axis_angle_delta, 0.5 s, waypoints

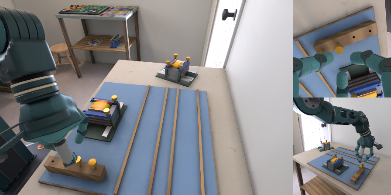R 610 -120 135, -9 10 -99, -68 72 13, 31, tips 0 -24 152, 20 12 152, -20 12 152. Base. Camera 839 -286 455, -21 74 -64, 97 25 -3

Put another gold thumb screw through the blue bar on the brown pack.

position: -0.1 -0.1 -4.4; thumb: 0.0 0.1 0.0; index: -0.1 0.0 0.0; middle: 0.1 0.0 0.0
base: 0.0 0.0 0.0
